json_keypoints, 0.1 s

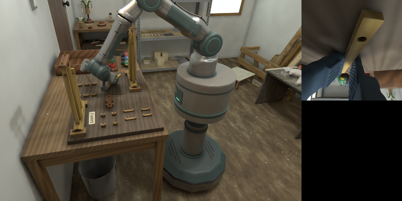R 554 -66 801, -19 -73 -65, 87 -43 23, 13. Base. Camera 515 975 1356, -15 -81 -56, -98 18 2
{"arm": {"points": [577.0, 21.7, 879.3, 540.0, -59.1, 797.0, 568.9, -73.3, 804.7]}, "base": [0.0, 0.0, 0.000]}

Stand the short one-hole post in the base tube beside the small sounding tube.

{"arm": {"points": [578.5, 20.1, 890.3, 542.8, -60.5, 807.6, 568.7, -73.3, 814.2]}}
